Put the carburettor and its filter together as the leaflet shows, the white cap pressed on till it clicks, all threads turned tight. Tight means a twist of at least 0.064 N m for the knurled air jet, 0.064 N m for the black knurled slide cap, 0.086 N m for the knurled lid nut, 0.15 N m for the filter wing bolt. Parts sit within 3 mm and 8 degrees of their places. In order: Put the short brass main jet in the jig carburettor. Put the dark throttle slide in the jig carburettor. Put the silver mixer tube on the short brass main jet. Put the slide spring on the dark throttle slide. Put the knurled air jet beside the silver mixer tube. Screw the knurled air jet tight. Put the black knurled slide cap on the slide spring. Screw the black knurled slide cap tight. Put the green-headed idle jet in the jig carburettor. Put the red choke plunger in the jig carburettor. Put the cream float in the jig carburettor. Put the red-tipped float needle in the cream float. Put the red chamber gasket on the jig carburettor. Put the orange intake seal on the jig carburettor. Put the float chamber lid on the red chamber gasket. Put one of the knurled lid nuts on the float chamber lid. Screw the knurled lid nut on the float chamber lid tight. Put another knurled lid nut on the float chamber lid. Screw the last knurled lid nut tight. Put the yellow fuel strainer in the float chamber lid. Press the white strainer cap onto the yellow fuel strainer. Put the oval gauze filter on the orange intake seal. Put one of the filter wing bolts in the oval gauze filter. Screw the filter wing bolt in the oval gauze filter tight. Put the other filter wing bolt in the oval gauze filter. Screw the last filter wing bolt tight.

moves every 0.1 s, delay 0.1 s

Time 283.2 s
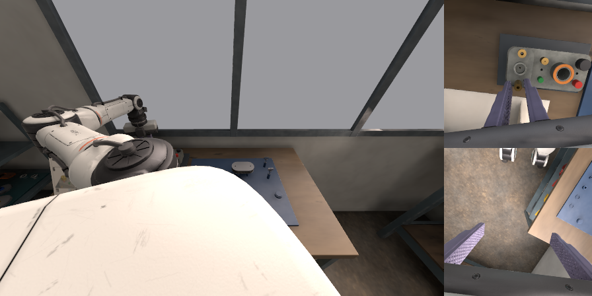C538 R587545260500600500466500594128e572490188 L411625397500600500597500525024e409546322 E570538

L500500500500459500500
L500500500500451500500
L500500500500449500500
L500500500500449500500
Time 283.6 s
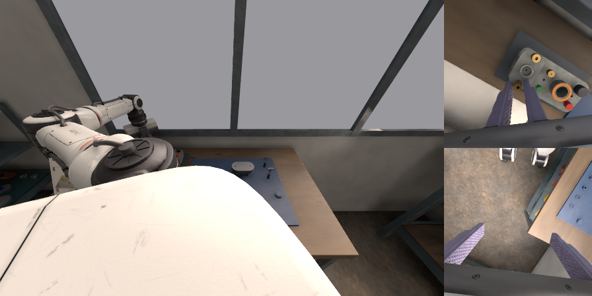C538 R587545260500600500466500594128e572490188 L411625396500600500572500570021e409546322 E570538

L500500500500449500500
L500500500500449500500
L500500500500450500500e500504500
L500500500500450500500
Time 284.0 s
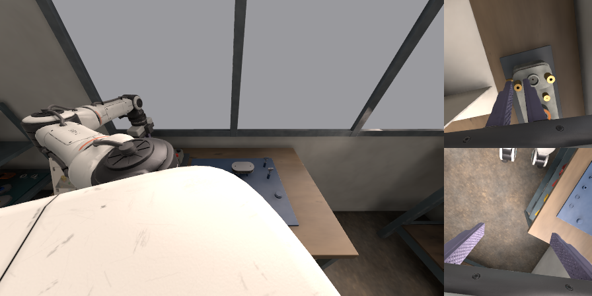C538 R587545260500600500466500594128e572490188 L411625397500600500501500600021e408546322 E570538

L500500500500449500500
L500500500500449500500
L500500500500449500500
L500500500499449500500
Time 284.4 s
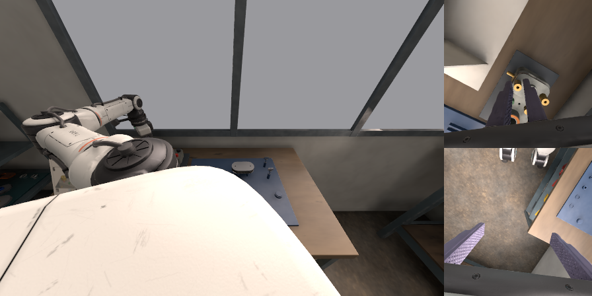C538 R587545260500600500466500594128e572490188 L411625397500600500430500572021e408547322 E570538

L500500500499449500500
L500500500500449500500
L500500500500450500500
L500500500500450500500
